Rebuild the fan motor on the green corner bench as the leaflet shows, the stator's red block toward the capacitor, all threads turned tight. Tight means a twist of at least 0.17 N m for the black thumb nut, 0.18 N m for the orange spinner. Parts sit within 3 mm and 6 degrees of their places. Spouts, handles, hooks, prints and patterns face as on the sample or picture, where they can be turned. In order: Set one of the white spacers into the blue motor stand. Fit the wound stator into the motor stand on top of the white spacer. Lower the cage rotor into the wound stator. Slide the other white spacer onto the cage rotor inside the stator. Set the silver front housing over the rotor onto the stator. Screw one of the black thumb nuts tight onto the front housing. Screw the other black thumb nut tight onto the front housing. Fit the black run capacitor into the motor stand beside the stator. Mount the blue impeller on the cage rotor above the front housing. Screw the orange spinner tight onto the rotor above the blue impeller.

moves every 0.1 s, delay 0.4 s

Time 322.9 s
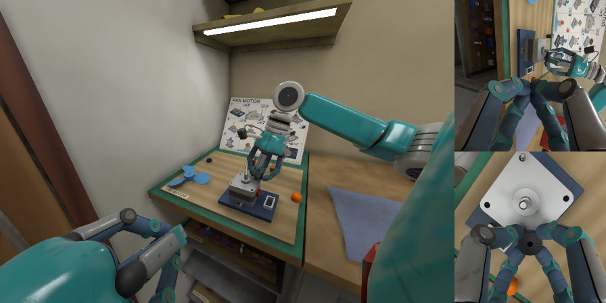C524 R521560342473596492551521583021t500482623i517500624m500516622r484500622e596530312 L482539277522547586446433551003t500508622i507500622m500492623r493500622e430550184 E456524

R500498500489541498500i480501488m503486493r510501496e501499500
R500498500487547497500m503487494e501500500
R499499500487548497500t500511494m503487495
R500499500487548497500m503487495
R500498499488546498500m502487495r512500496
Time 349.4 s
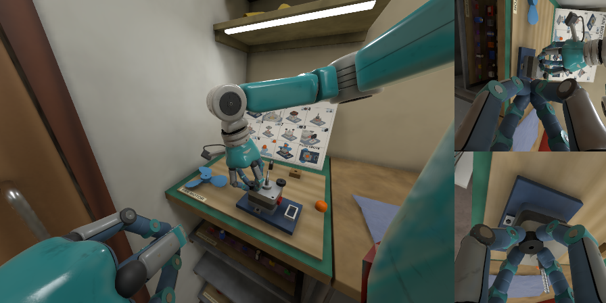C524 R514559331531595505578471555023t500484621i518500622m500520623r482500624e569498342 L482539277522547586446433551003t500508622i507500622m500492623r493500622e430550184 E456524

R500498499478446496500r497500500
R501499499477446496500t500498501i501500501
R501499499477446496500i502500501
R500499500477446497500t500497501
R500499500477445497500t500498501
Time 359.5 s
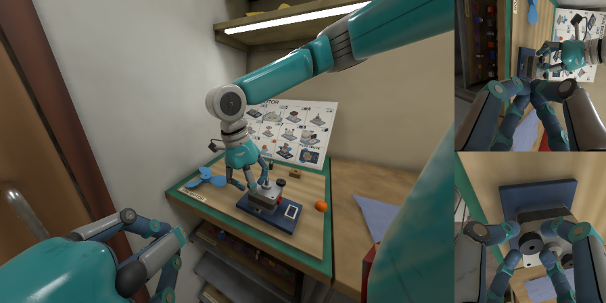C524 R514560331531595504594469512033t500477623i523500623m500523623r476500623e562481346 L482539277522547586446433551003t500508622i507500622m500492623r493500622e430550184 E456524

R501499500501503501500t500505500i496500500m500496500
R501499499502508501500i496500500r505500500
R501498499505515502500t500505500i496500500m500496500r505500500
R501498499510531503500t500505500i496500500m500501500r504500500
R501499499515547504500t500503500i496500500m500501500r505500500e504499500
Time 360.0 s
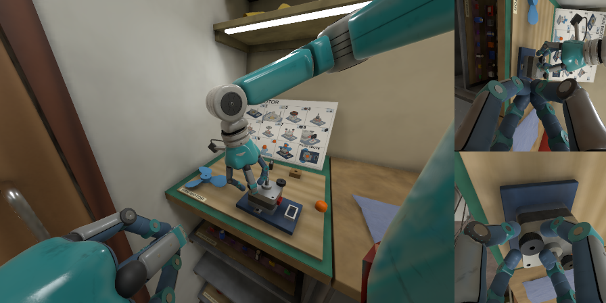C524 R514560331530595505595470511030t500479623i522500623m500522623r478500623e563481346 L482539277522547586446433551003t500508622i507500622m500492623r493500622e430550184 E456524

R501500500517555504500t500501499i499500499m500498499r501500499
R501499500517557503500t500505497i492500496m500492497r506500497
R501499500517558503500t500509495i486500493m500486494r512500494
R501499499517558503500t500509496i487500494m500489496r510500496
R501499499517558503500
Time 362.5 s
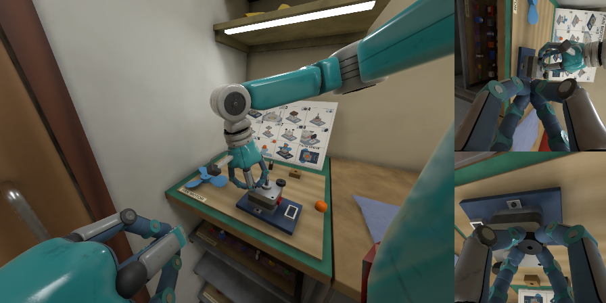C524 R514560331527596504515492599020t500485622i516500621m500518623r483500624e569493344 L482539277522547586446433551003t500508622i507500622m500492623r493500622e430550184 E456524

R501499501504513500500i488498495m499485492r517498490
Ri488498495m499485492r517498490
Rt500509496i488498495m499485492r517498490
Rt500507497i491498496m499488494r513498493
R501499501500499497500t500502499i497499499m500496498r505499498
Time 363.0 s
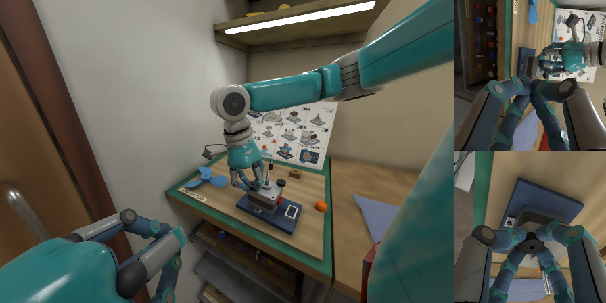C524 R514560331527596504582475552020t500485622i517500622m500519624r484500623e570497343 L482539277522547586446433551003t500508622i507500622m500492623r493500622e430550184 E456524

R501499500499496495500t500499500i501500500m500501500r499500500
R500499500497488494500t500498500i502500500m500502500r498500500
R500500500493479493500t500497500i503500500m500503500r497500500
R500500500487465492500t500496500i504500500m500504500r497500499
R501499500482452492500i503500500r497500499
R500499499479446494500t500497500i501500500e492492503
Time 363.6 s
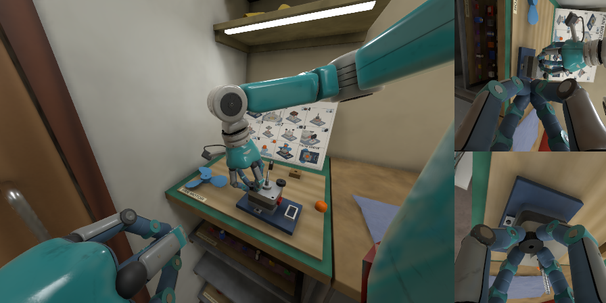C524 R514560331531595505579472554023t500484622i518500622m500520624r482500624e569497343 L482539277522547586446433551003t500508622i507500622m500492623r493500622e430550184 E456524

R500499499478446496500i501500500r497500500
R500498500478446496500t500498501i501500501
R500499499477445496500t500498501i502500501m500500499
R500499499477445496500
R501499500477446497500
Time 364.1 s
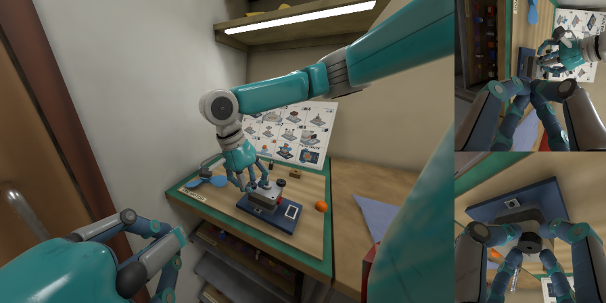C524 R514560331538592506514488598031t500479622i521500622m500524624r478500623e563495344 L482539277522547586446433551003t500508622i507500622m500492623r493500622e430550184 E456524

R501498500477446497500
R500499499477446496500i501500500
R500499499478445496500e496492502
R500499500478445496500
R501498500477446496500
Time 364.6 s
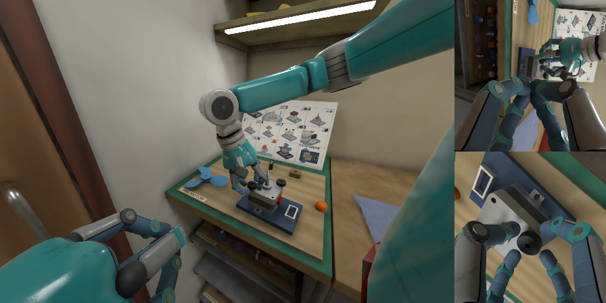C524 R514560331538592506425527561033t500477623i523500623m500524623r476500623e562492345 L482539277522547586446433551003t500508622i507500622m500492623r493500622e430550184 E456524

R501499499477446496500
R500499499477445496500
R500499499477445497500
R500499500477446497500
R501498500478446496500
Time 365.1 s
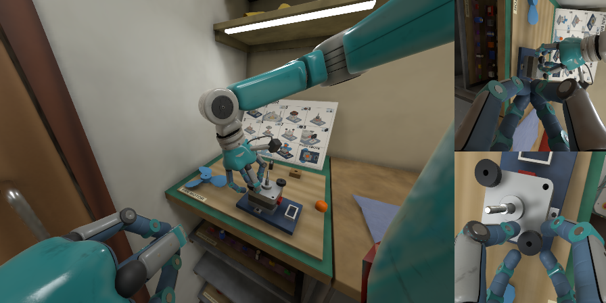C524 R514560331538592506417537458034t500477623i523500623m500524623r476500623e561488345 L482539277522547586446433551003t500508622i507500622m500492623r493500622e430550184 E456524

R501498499478445496500
R500499499477445496500
R500499500477446497500e497492501
R500499499477446497500
R501498499478445498500
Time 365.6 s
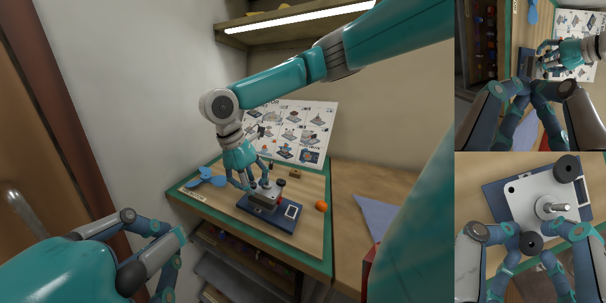C524 R514560331538592506498507400034t500477623i524500623m500524623r476500623e560486346 L482539277522547586446433551003t500508622i507500622m500492623r493500622e430550184 E456524

R501499499478445499500
R501499500479445501500
R501498500481448502500
R501498500488467502500
R501499500495488501500
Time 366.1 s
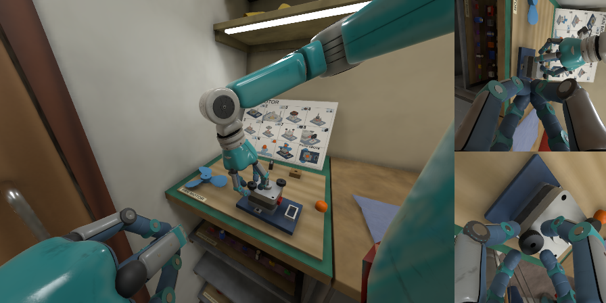C524 R514560331537593506581471450034t500477623i524500623m500524623r476500623e559483346 L482539277522547586446433551003t500508622i507500622m500492623r493500622e430550184 E456524

hold
hold
hold
hold
hold
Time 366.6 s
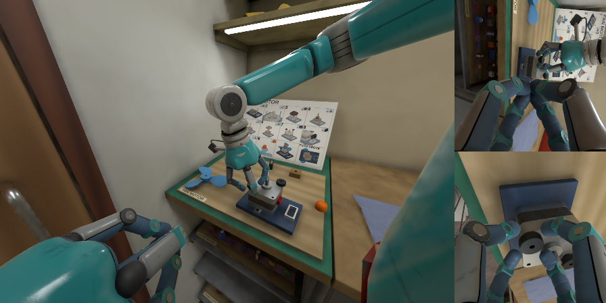C524 R514560331531595505594469511033t500477623i524500623m500524623r476500623e562481346 L482539277522547586446433551003t500508622i507500622m500492623r493500622e430550184 E456524

R501499499
hold
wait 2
R501499500500501501500t500504500i495500500m500496500r505500500
R500499500501503501500
R500499499502507502500t500504500m500496500r505500500
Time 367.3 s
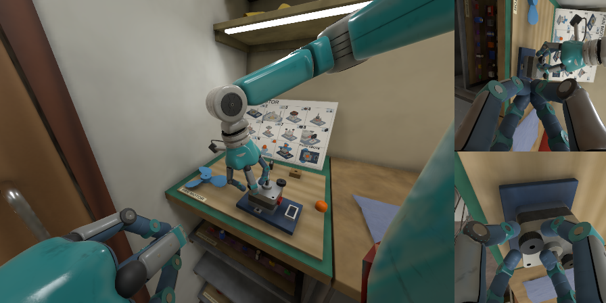C524 R514560331531595505594469511033t500477623i524500623m500524623r476500623e563481346 L482539277522547586446433551003t500508622i507500622m500492623r493500622e430550184 E456524

R500498499504514502500t500504500i495500500m500496500r505500500
R501498500509531503500t500504500i495500500m500496500r505500500
R501499500514547504500t500504500i495500500m500501500r505500500
R501499499517555503500t500501500i497500499m500497499r503500499
R501499499517557503500t500505497i491500495m500491496r508500496
R501500500517557503500t500509495i484500492m500485494r513500493e500504499
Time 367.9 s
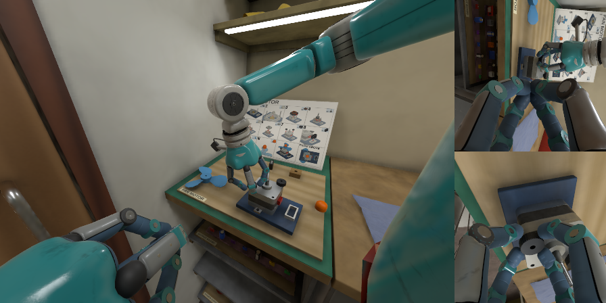C524 R514560331529595504595470503026t500481623i519500623m500521623r481500623e564481346 L482539277522547586446433551003t500508622i507500622m500492623r493500622e430550184 E456524

R501499500517557502500t500508496i485500493m500489496r510500495
R501499499518558502500t500507497i487500493m500491496
R501499499518558502500i486500493m500492497r509500496
R500498499517557503500m500493497
R500498499517557503500e502502500
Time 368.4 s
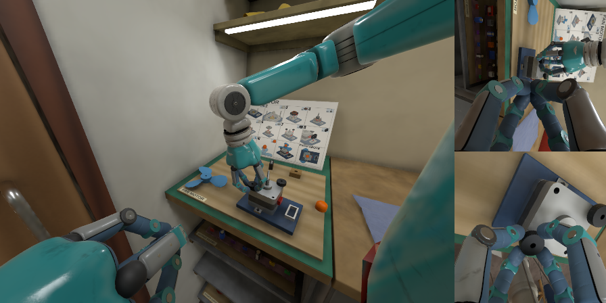C524 R514560331528596504560486421022t500483623i519500624m500518623r484500623e566483346 L482539277522547586446433551003t500508622i507500622m500492623r493500622e430550184 E456524

R500499499518557502500t500508496i487499493m501494498r509499496
R500499499518557502500
R500499499518557503500t500509495i487499493m501495499r510499495
R500498499517557503500t500510495i486499493m501494499r512499495
R500498499517557502500t500511494i485499493m501493499r513498494
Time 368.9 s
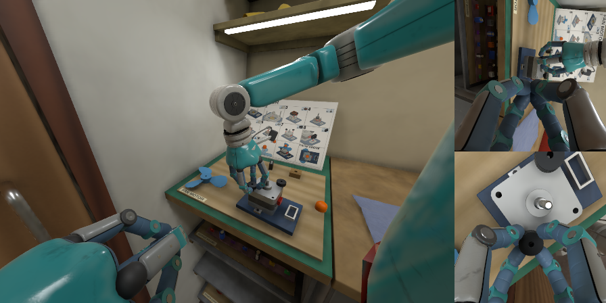C524 R514560331528596504451517415020t500483623i518500624m500516621r484500622e567485345 L482539277522547586446433551003t500508622i507500622m500492623r493500622e430550184 E456524

R500499499517558502500t500512493i485498493m501492498r515498492
R500499499518558502500i485498493m501491497r516498491e499504499
R500499499518557502500i486498493r516498491
R500499499517557502500i486498494r516498491
R500499500517557502500i487498495r517497491
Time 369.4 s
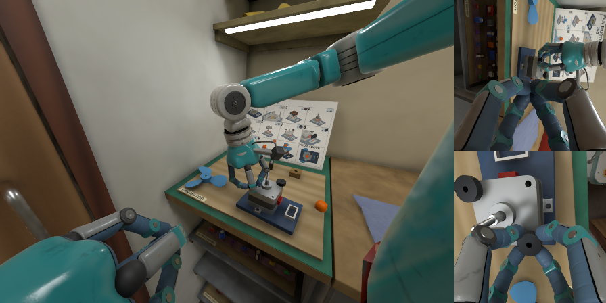C524 R514560331528596504404527507021t500482623i517500622m500516621r483500623e568488345 L482539277522547586446433551003t500508622i507500622m500492623r493500622e430550184 E456524

R500499500518557502500i487497495r517497490
R500498500518558502500i487497495r518497490
R500499500517558502500i488497495r518497489e500506499
R500499500517557502500i488497495m500489495r518497489
R500498500518557502500i488497495r518497489
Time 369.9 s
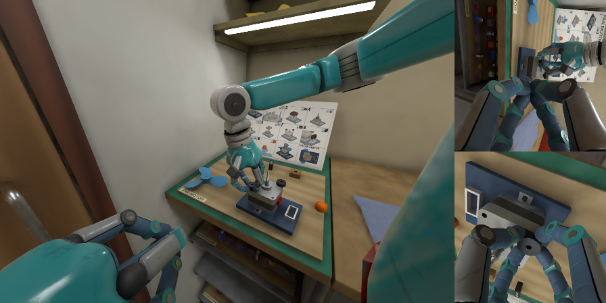C524 R514560331528596504462507592020t500484622i516500621m500517622r483500624e569492344 L482540277522547586446433551003t500508622i507500622m500492623r493500622e430550183 E456524

R500499500517554502500i488497495m500487494r518497489
R500499500510535501500t500509496i487497495r518498490
Ri487498495r518498490
Ri487498494r517498490
Ri486498494m499486493r517498490
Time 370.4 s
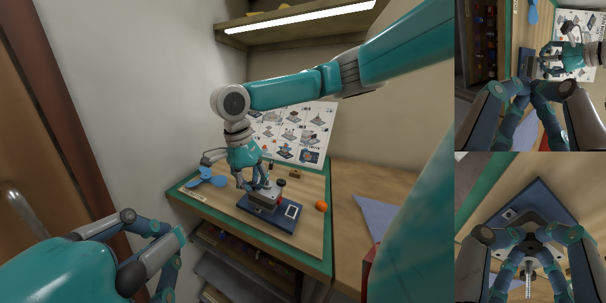C524 R514560331528596504561479576020t500485621i516500621m500518623r483500624e570495343 L482539277522547586446433551003t500508622i507500622m500492623r493500622e430550184 E456524

Rt500506497i490498496m500489495r513498493
R500499500501500497500t500502499i496499499m500496498r505499498
R500499500500497495500t500499500i501500500m500501500r499500500
R500499500497490494500t500498500i502500500m500502500r498500500
R500499500494480494500t500497500i503500500m500503500r497500500
R500499500488465493500t500496500i504500500m500503499r497500499
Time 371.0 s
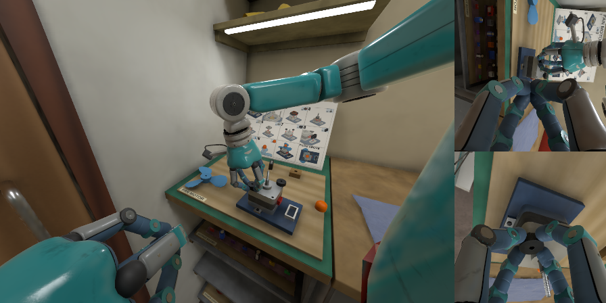C524 R514560331528596504581475553020t500485621i516500622m500519623r483500623e570497342 L482539277522547586446433551003t500508622i507500622m500492623r493500622e430550184 E456524

R500500500482453493500i503500500
R500499500479447494500m500502500e493491503
R500499499478446495500t500500501r499500500
R501499499477446496500r498500500
R501499499477446497500t500498501i501500500
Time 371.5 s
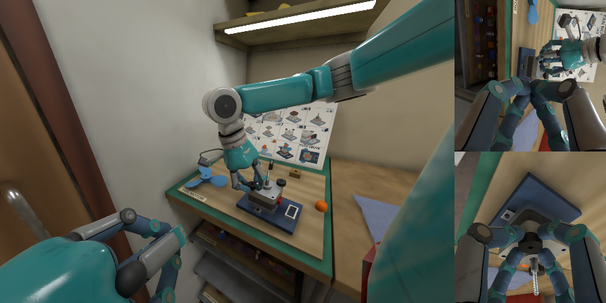C524 R514560331535594506565472571026t500483621i519500622m500522624r480500624e565497343 L482539277522547586446433551003t500508622i507500622m500492623r493500622e430550184 E456524

R500498500477446497500t500497501i502500501
R500499499477446496500
R500499499478446496500t500498501
R500499500478446497500
R501498500477446497500
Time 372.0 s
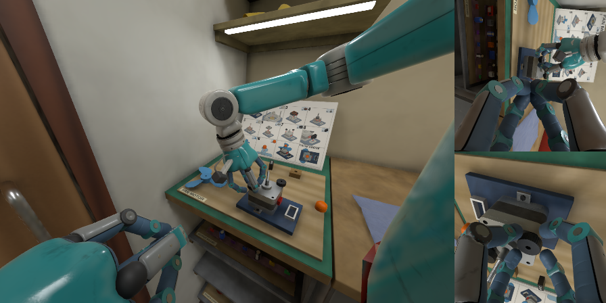C524 R514560331538592506473505596030t500480622i521500622m500524623r478500623e563493344 L482539277522547586446433551003t500508622i507500622m500492623r493500622e430550184 E456524

R501498500477446496500
R500499500478445496500e496492502
R500499499478446496500
R500498499477446496500
R501499499477446497500
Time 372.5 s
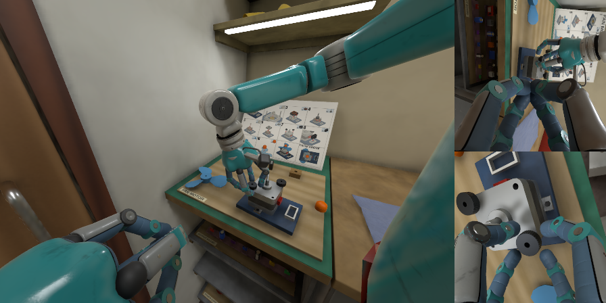C524 R514560331538592505408537511034t500477623i523500623m500524624r477500623e562491345 L482539277522547586446433551003t500508622i507500622m500492623r493500622e430550184 E456524

R501499500477446497500
R500499500478446496500
R500499499478445496500
R500499499477445497500
R501498500477446497500
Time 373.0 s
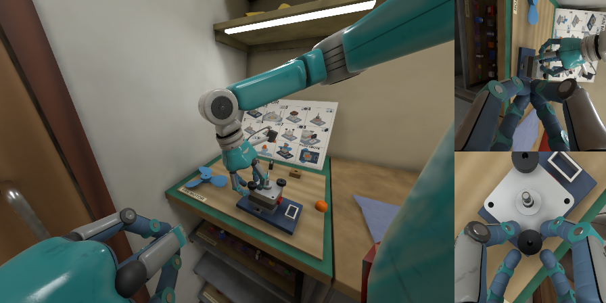C524 R514560331538592505450526417034t500477623i523500623m500524624r477500623e561487346 L482539277522547586446433551003t500508622i507500622m500492623r493500622e430550184 E456524

R501498500478446497500
R501499499478446498500
R500499499478445499500e501491501
R501499499478445501500
R501498500480449502500
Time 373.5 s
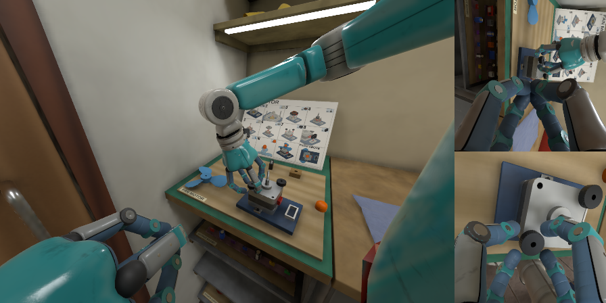C524 R514560331538592506545487412034t500477623i523500623m500524624r477500623e560485346 L482539277522547586446433551003t500508622i507500622m500492623r493500622e430550184 E456524

R501498500488467502500
hold
R500499499499498500500
hold
hold
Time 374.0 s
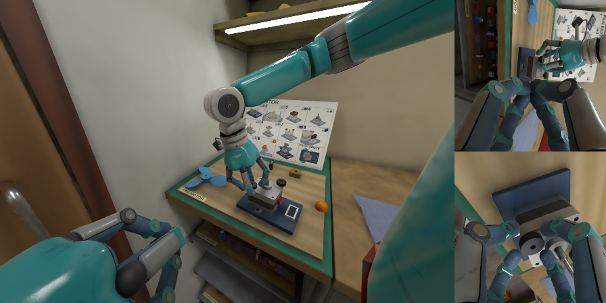C524 R514560331532595505595468498034t500477623i523500623m500524624r477500623e562481346 L482539277522547586446433551003t500508622i507500622m500492623r493500622e430550184 E456524

R501499500501501501500t500505500i496500500m500495500r504500500
R501499500501503501500i495500500m500494500
R501499500502508502500t500505500r504500500
R500499500504515502500t500505500i495500500m500494500r505500500
R500499500509529503500t500505500i495500500m500499499r505500500
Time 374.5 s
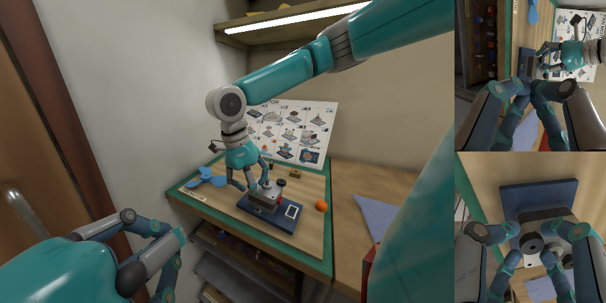C524 R514560331531595504594468510034t500477623i523500623m500524624r477500623e562481346 L482539277522547586446433551003t500508622i507500622m500492623r493500622e430550184 E456524

R501499500514543504500t500501500i495500500m500499499
R501499499516550503500t500503498i497500498m500493497r503500498
R501499499515552503500t500507496i491500495m500486495r508500496
R501499499515552503500t500511495i485500492m500482493r514500493
R501498499516553502500t500511495i483500491m500482492r514500493
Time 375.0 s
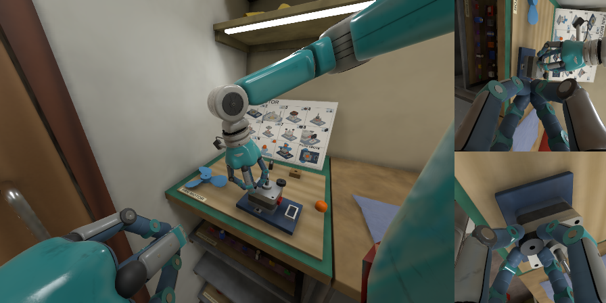C524 R514560331529596504595471492024t500483624i518500623m500520624r481500623e564481346 L482539277522547586446433551003t500508622i507500622m500492623r493500622e430550184 E456524

R500498499516553502500i483500491r515500493
R500498499516553503500e501501500
R500498499516553503500t500511494r514500493
R500498499516553502500m500485493
R500498500516554502500
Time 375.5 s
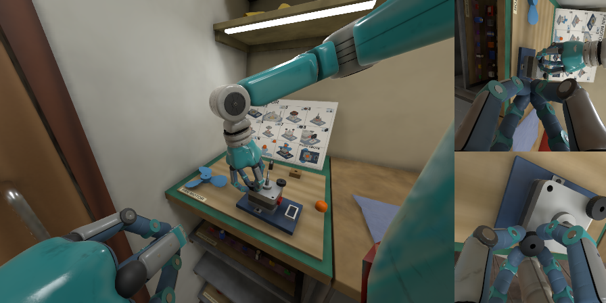C524 R514560331528596504541492409020t500484623i518500623m500518623r483500623e566484345 L482539277522547586446433551003t500508622i507500622m500492623r493500622e430550184 E456524

R500498500517554502500
R500498500517554502500
R500499500517554503500
R500499499516554503500
R500498499516554503500i483499491m501486494r512499494
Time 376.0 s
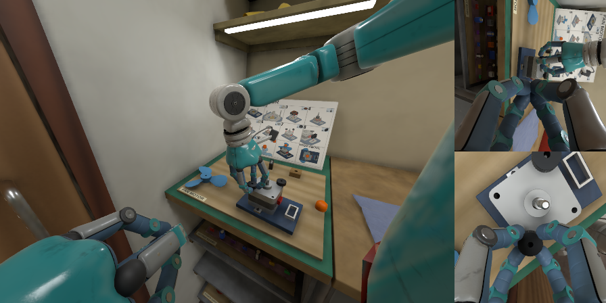C524 R514560331528596504449518416020t500483624i518500623m500516623r484500622e567486345 L482539277522547586446433551003t500508622i507500622m500492623r493500622e430550184 E456524

R500498499516554502500e500504499
R500498499516554502500i484499492m501487494r512499494
R500499500516554502500i485499492m501487494r513499493
R501499500515550502500t500514493i485498493m501487494r514498493
R501498500510532502500i486498493m501487494r515498493
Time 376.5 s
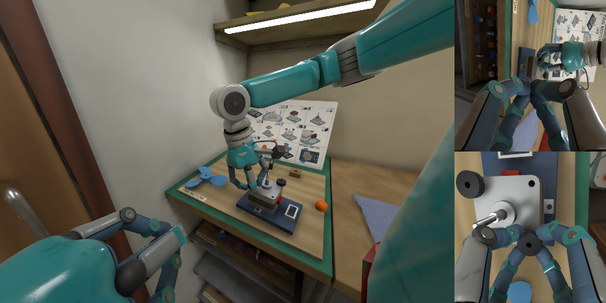C524 R514560331528596504404528500021t500482624i517500623m500516623r484500622e568489344 L482539277522547586446433551003t500508622i507500622m500492623r493500622e430550184 E456524

R501498500505514501500i486498493m501488494r515498492
Ri486498493m501487494r516498492
R500499500i485498493m501487494r516498492
Rt500510496i489498495m501490496r512498495
R500498500t500503499i496499499m500496499r504499499
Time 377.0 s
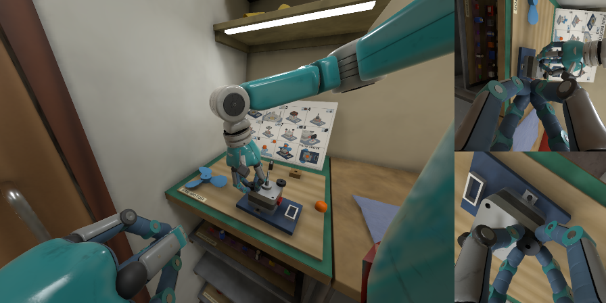C524 R514560331528596504437515576020t500483623i516500622m500516623r482500623e569492344 L482539277522547586446433551003t500508622i507500622m500492623r493500622e430550184 E456524

R500497500t500499500i501500500m500501500r499500500
Rt500498500i502500500m500502500r498500500
R500496500t500497499i503500499m500503499r497500499
R500489500t500496499i504500499m500504499r496500499
R501482499t500491499i509500500m500508500r493500500
R501479499t500493500i507500501
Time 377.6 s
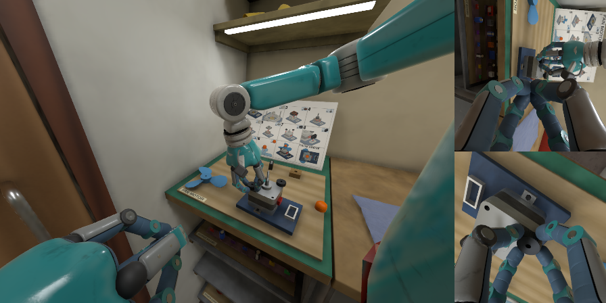C524 R514560331528596505440514579023t500481624i518500623m500518624r481500623e569492344 L482539277522547586446433551003t500508622i507500622m500492623r493500622e430550184 E456524

R500481499t500496500
R500488500i502500501m500503500
hold
Ri501500500
hold
